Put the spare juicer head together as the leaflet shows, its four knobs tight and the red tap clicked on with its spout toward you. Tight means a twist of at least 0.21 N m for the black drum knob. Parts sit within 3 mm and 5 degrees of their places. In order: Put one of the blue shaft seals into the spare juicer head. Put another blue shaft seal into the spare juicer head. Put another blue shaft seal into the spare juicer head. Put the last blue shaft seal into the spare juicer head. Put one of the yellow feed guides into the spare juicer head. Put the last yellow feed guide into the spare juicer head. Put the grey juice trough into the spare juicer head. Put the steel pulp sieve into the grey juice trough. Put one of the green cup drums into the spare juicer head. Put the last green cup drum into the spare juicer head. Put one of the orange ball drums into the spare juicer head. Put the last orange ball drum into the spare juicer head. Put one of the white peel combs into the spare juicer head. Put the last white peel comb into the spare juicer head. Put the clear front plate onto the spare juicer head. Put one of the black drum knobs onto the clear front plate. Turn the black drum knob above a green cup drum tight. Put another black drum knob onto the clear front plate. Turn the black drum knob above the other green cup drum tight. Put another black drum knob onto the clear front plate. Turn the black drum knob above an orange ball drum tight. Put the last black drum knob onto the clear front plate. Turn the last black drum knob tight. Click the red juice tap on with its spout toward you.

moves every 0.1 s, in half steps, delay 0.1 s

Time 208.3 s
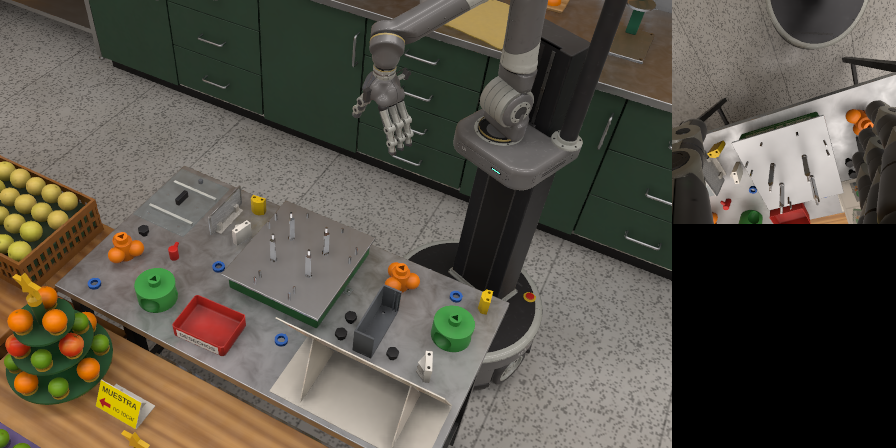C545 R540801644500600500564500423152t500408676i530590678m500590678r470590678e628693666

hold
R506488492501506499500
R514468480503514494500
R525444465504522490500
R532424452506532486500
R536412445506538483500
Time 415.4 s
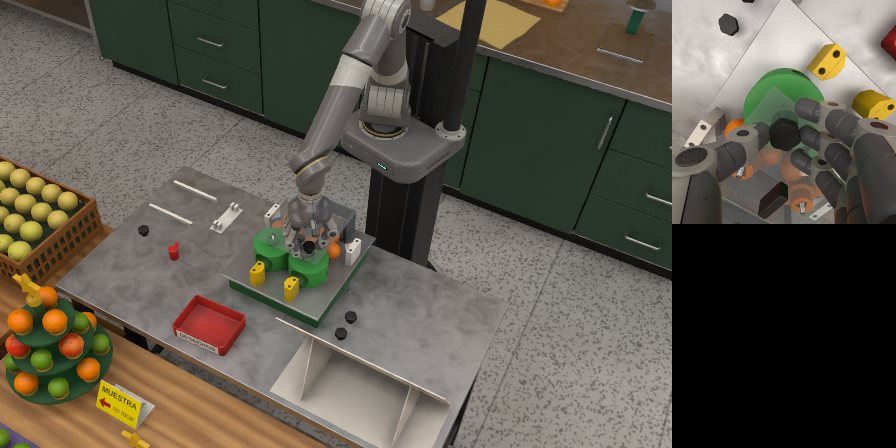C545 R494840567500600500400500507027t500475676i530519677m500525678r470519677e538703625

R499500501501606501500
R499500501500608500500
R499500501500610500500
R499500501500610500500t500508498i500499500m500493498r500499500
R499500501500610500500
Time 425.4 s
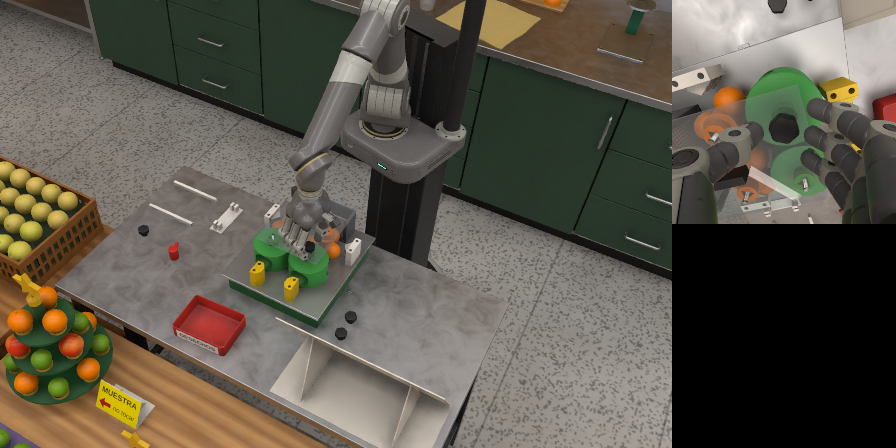C545 R494837567500600501441500419041t500467676i530531678m500531678r470530678e533702629

R501500501500398500500
R499500501500400500500
R499500501501400499500
R500500500501400499500
R500500500500400500500e490500504
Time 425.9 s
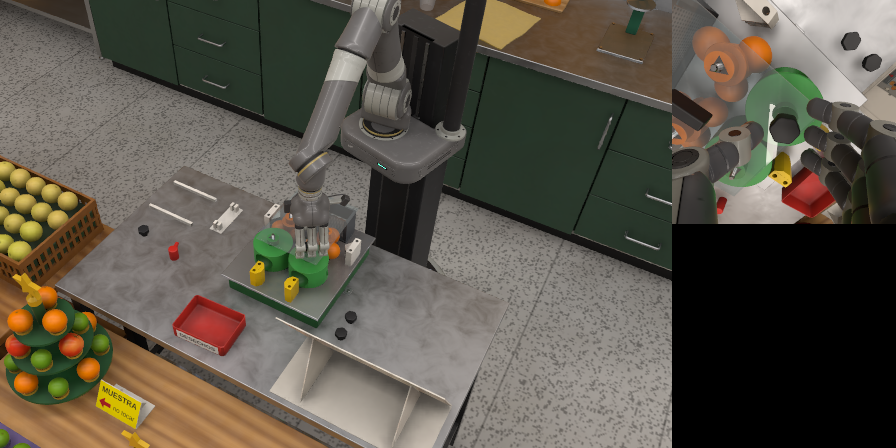C545 R494837567500600501535501406041t500467676i530531678m500531678r470530678e528702632

R500500500500398500500
R500500500500398500500
R500500500500402500500
R500500500500436500500
R500498500500476500500
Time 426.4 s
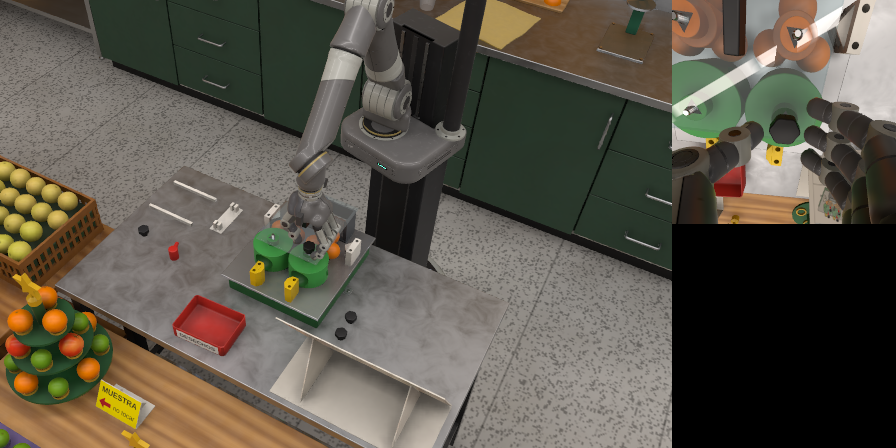C545 R494837567500600500596501473041t500467676i530531678m500531678r470531678e525702633

hold
hold
R500508500t500502500i500498500m500498500r500498500
R500514500t500510500i500490500m500490500r500489500
R500514500500502500500t500511500i500488500m500489500r500488500
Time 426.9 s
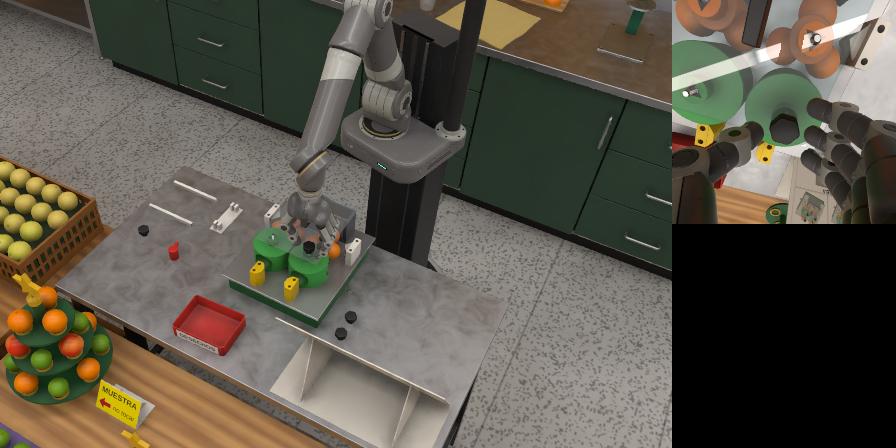C545 R494838567500600500597501478040t500467676i530530678m500530678r470530678e525702633

R500510500500506500500t500511500i500488500m500489500r500488500
R499506501500510500500t500499500i500495500m500501500r500495500
R500504500500522500500t500501500i500501500m500498500r500500499
R500504500500556500500t500507497i500499499m500494498r500498499
R500502500500588500500t500516495i500495498m500490497r500495498
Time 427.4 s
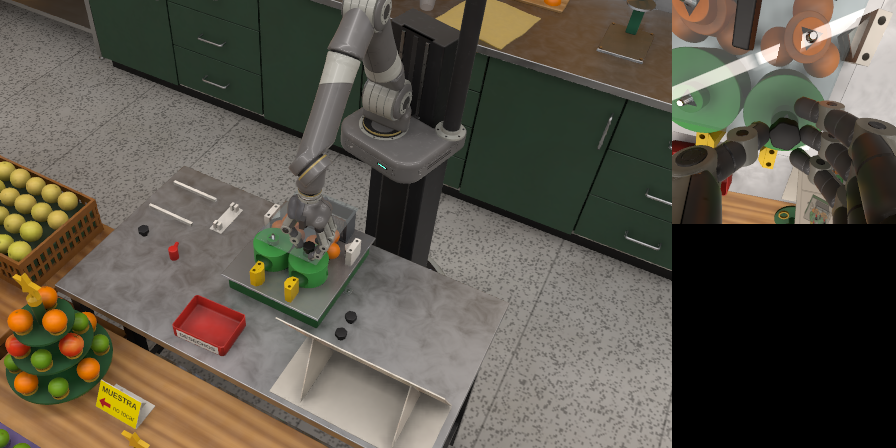C545 R494840567500600500593500463029t500473676i530519678m500526679r470518678e525702631

R500502500500602500500t500520492i500491497m500488496r500492497
R500500500500604500500m500487496
R501500499500604500500t500518493m500485496r500495498
R501500496499604501500t500516494e524500488
R501500496499604501500
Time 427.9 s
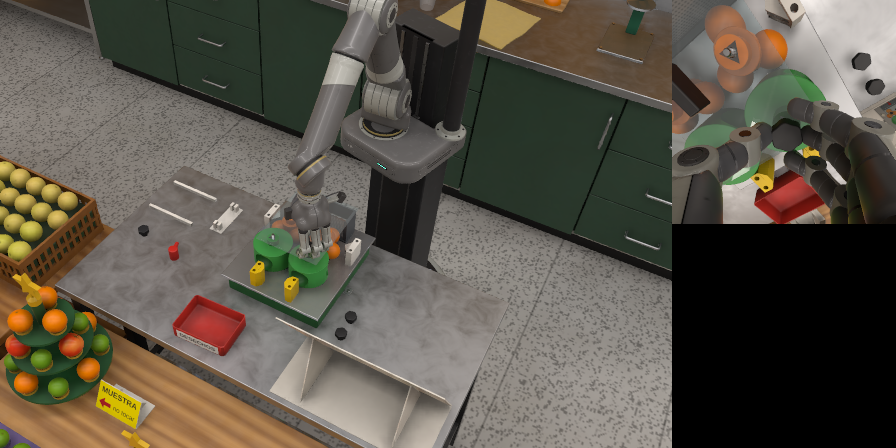C545 R494840568500600501520500402025t500477675i530511675m500526678r470510675e530702629

R500500494500604500500r500499500
R499500496500604500500
R499500496500604500500
R497500497500604500500
R496500496500608500500
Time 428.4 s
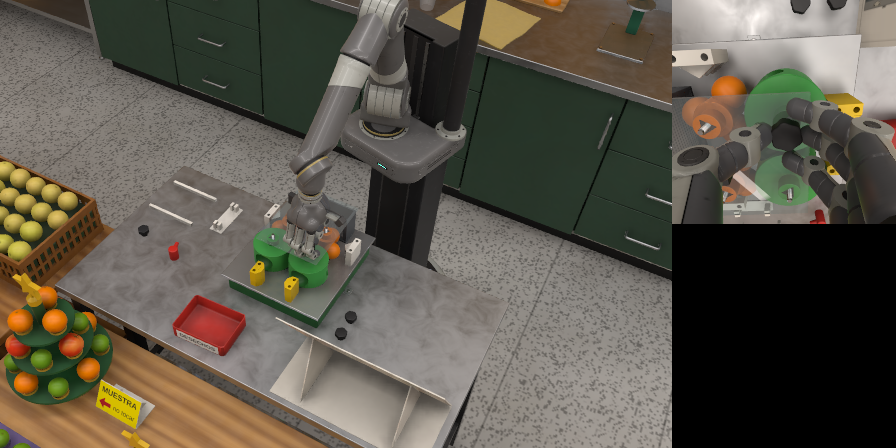C545 R494840568500600500428500431025t500477675i530511675m500526678r470509675e535703626

R496500496501610501500
R496500499501608501500e530508482
R496500499500608500500
R494500500500610500500
R494500500500610500500
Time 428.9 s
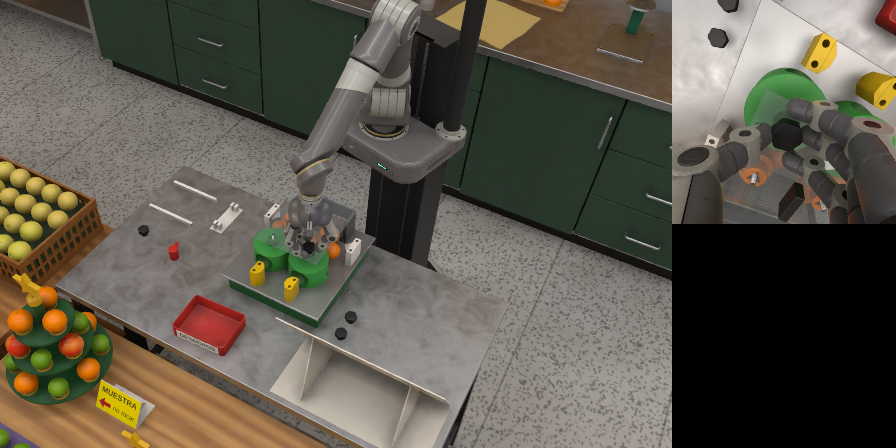C545 R495840567500600501404500528025t500477675i530511675m500526679r470509675e543705621

R496500501499610501500
R494500503500610500500t500517494i500499500m500484495
R496500504500608500500e540514475
R496500504500610500500
R499500504500610500500
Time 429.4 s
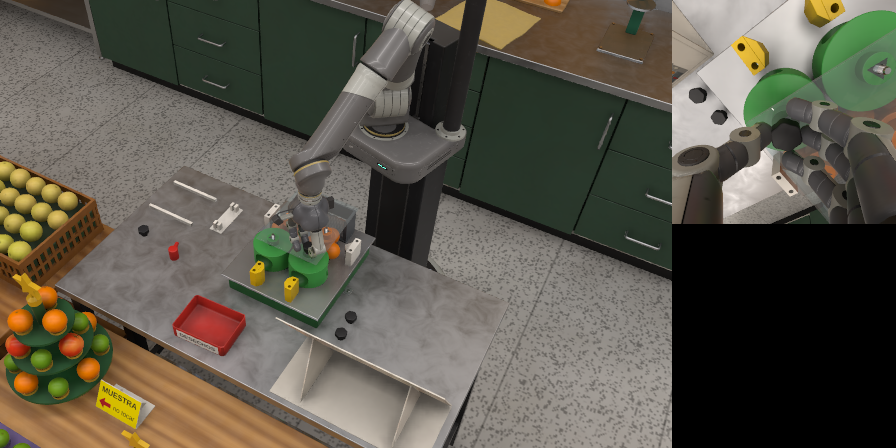C545 R494840567500600500477500597025t500477675i530510675m500526679r470509675e552708616

R499500504500610500500
R500500506501610501500
R500500506501610501500
R501500504500610500500
R501500504500594500500
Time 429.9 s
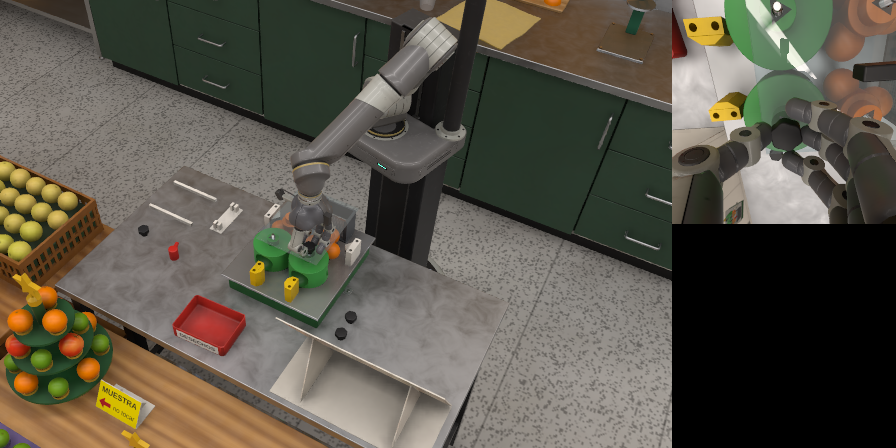C545 R494840567499600500574500567025t500477675i530510675m500526679r470509675e566716607

R503500503500568500500
R503500503500550500500
R503500503500546500500
R503502503501546499500e543550470
R504500501499534499500e549560464
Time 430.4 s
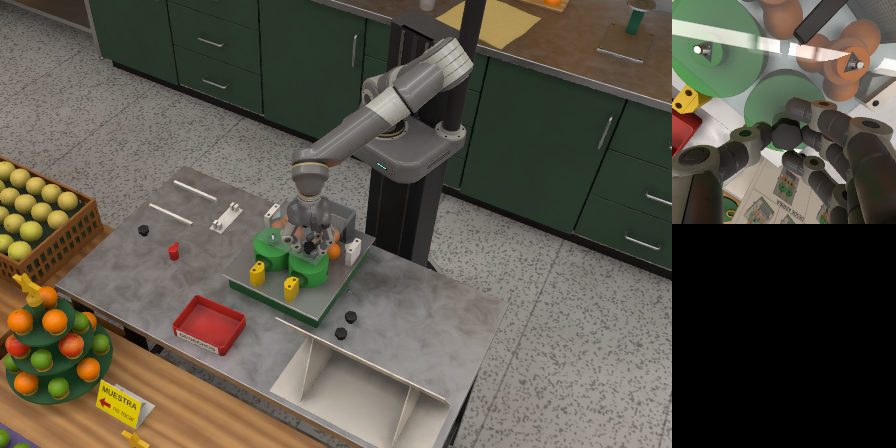C545 R493840567500600500599500515026t500477676i530510675m500526679r470509675e575726601

R501500499500498500500e497496503
hold
hold
R503500500i500499500m500481494r500499500
hold
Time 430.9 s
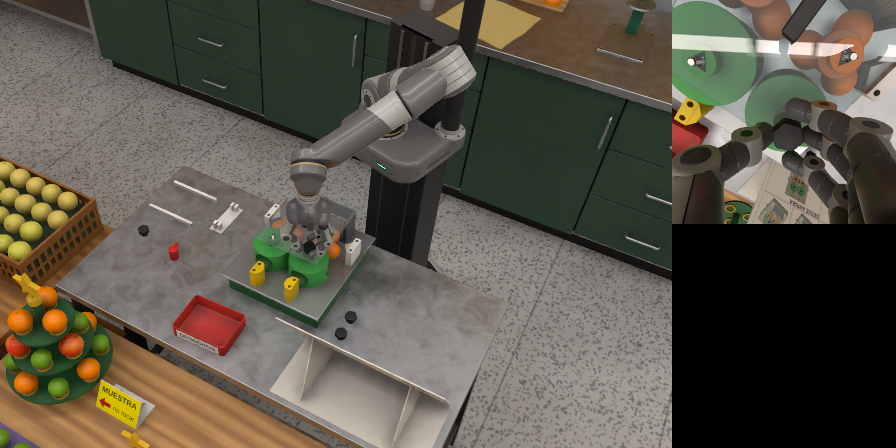C545 R493841567500600501599500512025t500478675i530510675m500527679r470509675e574725601

Rt500515495m500482495
Rt500506498m500492498
R503498500t500499500i500501500m500501500r500501500e511510495
R503498500t500498500i500503500m500502500r500503500e514512495
Rt500497500i500504500m500503500r500504500
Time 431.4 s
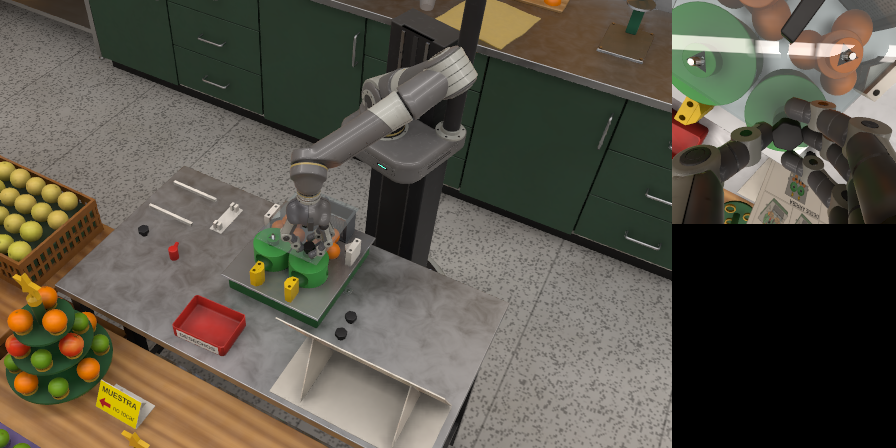C545 R493840567500600501599500511028t500477676i530509675m500528679r470509674e575727600

Rt500497499i500505500m500504499r500505500
Rt500491500i500515502m500509500r500516502
Rt500489500i500518503m500506500r500518503
Rt500492500i500516502m500502500r500516503
R499486501t500496500m500498500r500510502e508504500
